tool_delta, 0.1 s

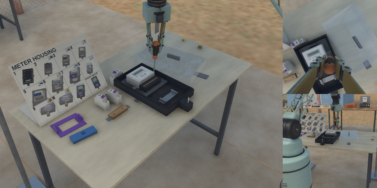R 74 774 1352, 0 100 0, 96 0 28, 31. Camera 966, 0 62 78, 100 0 0

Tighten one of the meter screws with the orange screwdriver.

R500499500500500473491
